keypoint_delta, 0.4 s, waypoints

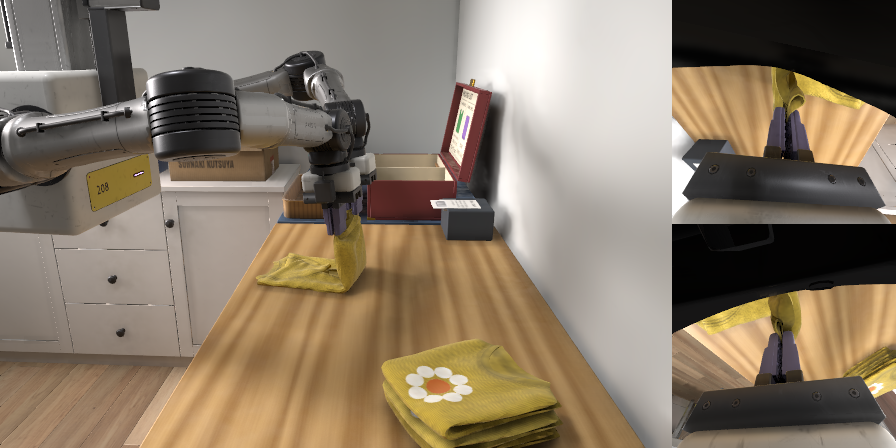R -3 296 907, 10 99 -3, 94 -10 -33, 3. L 31 289 1009, 9 100 -3, -94 10 33, 4. Base. Camera 427, 0 31 95, 100 1 0

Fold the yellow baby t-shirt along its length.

R497499501505500498496501501 L497500501496500502504499499 B500500500
